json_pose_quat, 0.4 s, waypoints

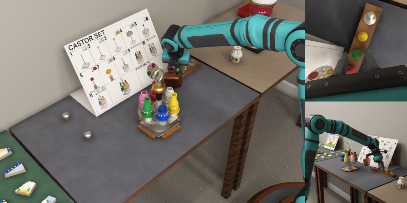R 786 180 43, 28 -24 -93, -64 -77 0, 42. Camera -358 830 1009, 68 -31 -66, -43 -90 -2
{"arm": {"position": [0.786, 0.180, 0.043], "rotation": [0.065, 0.923, -0.335, 0.178], "gripper": 0.042}}

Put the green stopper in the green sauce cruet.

{"arm": {"position": [0.786, 0.181, 0.044], "rotation": [0.066, 0.923, -0.335, 0.179], "gripper": 0.000}}
